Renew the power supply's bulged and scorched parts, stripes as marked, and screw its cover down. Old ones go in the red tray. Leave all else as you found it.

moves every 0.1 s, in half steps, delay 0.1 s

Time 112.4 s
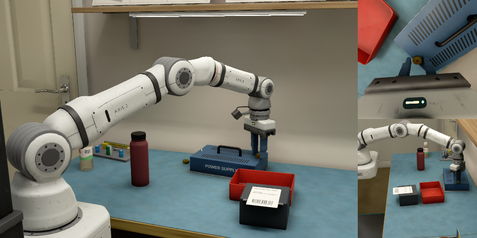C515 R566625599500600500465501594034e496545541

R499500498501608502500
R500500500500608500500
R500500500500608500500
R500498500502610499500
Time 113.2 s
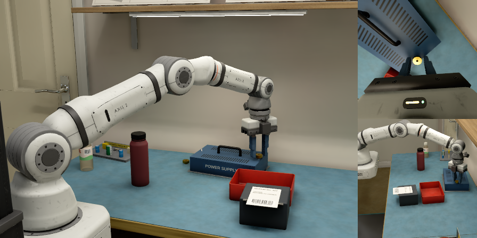C515 R566624599500600500596500528034e496545540

R498500501500608500500
R500498500500602500500
R500500500500564500500
hold
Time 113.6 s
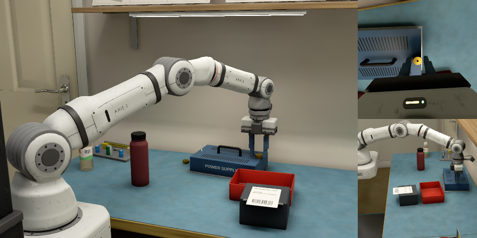C515 R566625599500600500587500451034e496546541

hold
R500500500500500500466
hold
hold
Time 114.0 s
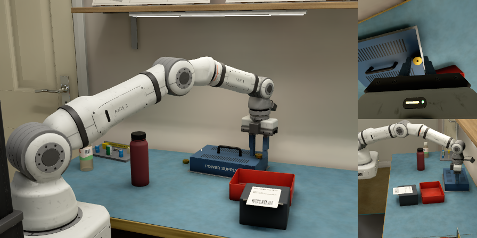C515 R566625599500600500582500443032e496546541

hold
hold
hold
R500498500500454500500
R500498500500408500500
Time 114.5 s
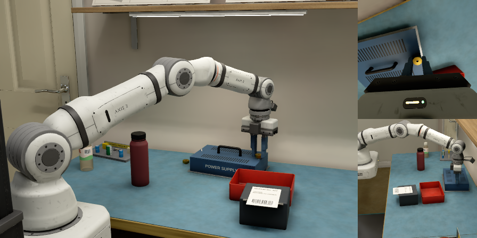C515 R566625599500600500582500443023e496546541

R500498500499394498500
R500498500499392498500
R500498500500390500500
R500498500499392498500
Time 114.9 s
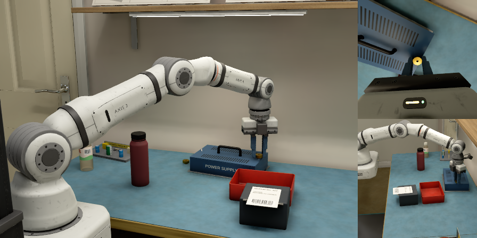C515 R566625599500600500599500513023e496546541

R500498500499392498500
R500498500500392500500
R500498500500392500500
R500498500499390498500
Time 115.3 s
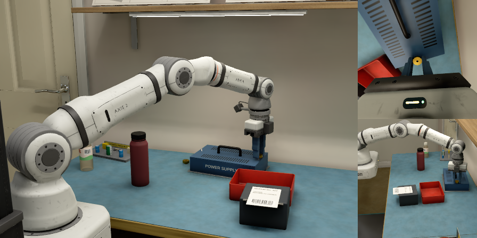C515 R566625599500600500558500582023e496545540

R500498500499390498500
R500498500499392498500
R500498500499392498500
R501498502498390499500
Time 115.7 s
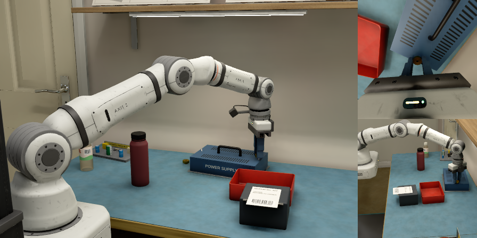C515 R566625599500600500480500598023e496545540

R501498502498390499500
R501498502499392498500
R501498502499392498500
R501498502499390498500
